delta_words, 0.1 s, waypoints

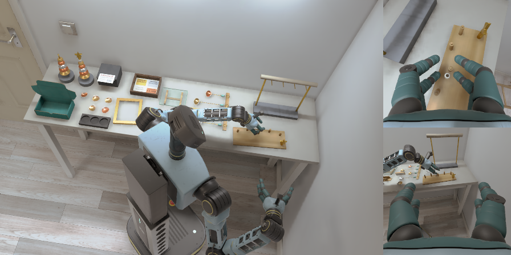R 441 1335 546, 26 34 91, 96 0 -27, 112, tips 19 -66 131, 19 66 131, -19 66 131, -19 -66 131. L 468 1540 990, 66 73 15, 22 0 -98, 26, tips 19 21 131, 19 -21 131, -19 -21 131, -19 21 131. Base. Camera 1608, 5 85 53, 100 -6 0

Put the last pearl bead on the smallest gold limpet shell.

R right 0 tipaway 0i500500500m500500500 L down 3t500500500i500500500m500500500r500500500 B500500500
